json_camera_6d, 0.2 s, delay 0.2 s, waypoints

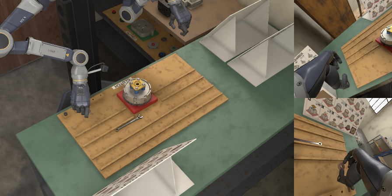R -253 61 1561, -3 67 74, 11 74 -67, 11, tips 18 29 107, 18 63 108, 6 45 64, -10 42 57, -22 41 52. L 141 -302 1705, -3 65 76, -62 -61 50, 24, tips 16 -20 106, 16 -74 108, 6 -44 74, -10 -40 66, -22 -39 59. Base. Camera 1303, 3 -65 -76
{"right": {"position": [-0.253, 0.061, 1.561], "rotation": [0.994, -0.057, 0.095, 0.106, 0.737, -0.668], "gripper": 0.011, "thumb": [0.018, 0.029, 0.107], "index": [0.018, 0.063, 0.108], "middle": [0.006, 0.045, 0.064], "ring": [-0.010, 0.042, 0.057], "little": [-0.022, 0.041, 0.052]}, "left": {"position": [0.141, -0.302, 1.705], "rotation": [-0.787, 0.452, -0.420, -0.616, -0.612, 0.495], "gripper": 0.024, "thumb": [0.016, -0.020, 0.106], "index": [0.016, -0.074, 0.108], "middle": [0.006, -0.044, 0.074], "ring": [-0.010, -0.040, 0.066], "little": [-0.022, -0.039, 0.059]}, "base": [0.000, 0.000, 0.000]}

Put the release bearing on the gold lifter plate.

{"right": {"position": [-0.181, 0.002, 1.556], "rotation": [0.957, -0.196, 0.213, 0.288, 0.715, -0.637], "gripper": 0.000, "thumb": [0.017, 0.030, 0.105], "index": [0.018, 0.059, 0.107], "middle": [0.006, 0.045, 0.064], "ring": [-0.010, 0.041, 0.058], "little": [-0.021, 0.041, 0.053]}, "left": {"position": [0.141, -0.302, 1.705], "rotation": [-0.787, 0.452, -0.420, -0.616, -0.612, 0.495], "gripper": 0.025, "thumb": [0.016, -0.019, 0.107], "index": [0.016, -0.074, 0.108], "middle": [0.006, -0.044, 0.074], "ring": [-0.010, -0.041, 0.066], "little": [-0.021, -0.039, 0.060]}, "base": [0.000, 0.000, -0.001]}
